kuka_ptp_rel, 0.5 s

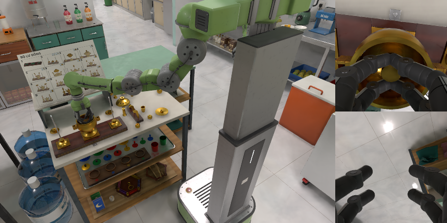R joints 44 -21 67 82 122 151 11, 391 -464 233, 22 -10 -97, 42 91 0, 45, tips 18 -31 147, 18 31 147, -18 30 147, -18 -31 147. L joints 48 33 32 29 141 116 -173, 459 622 127, -1 0 -100, 8 -100 0, 0, tips 19 3 145, 18 -6 146, -18 -5 146, -18 4 146. Torso joints 782. Base. Camera -589 724 901, 68 -41 -61, -53 -85 -3

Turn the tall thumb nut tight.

R: PTP_REL {A1 0.13, A2 0.03, A3 -0.04, A4 -0.01, A5 0.10, A6 -0.03, A7 -0.07}
R: GRIP(45.8)
L: PTP_REL {A1 0.04, A2 -0.18, A3 -1.04, A4 3.38, A5 -1.64, A6 3.15, A7 22.52}
L: SET_thumb({thumb_x 0.0, thumb_y 35.7, thumb_z 21.6})
L: SET_index({index_x 0.0, index_y -46.0, index_z 32.9})
L: SET_middle({middle_x 0.0, middle_y -45.9, middle_z 32.9})
L: SET_ring({ring_x 0.0, ring_y 47.3, ring_z 33.4})
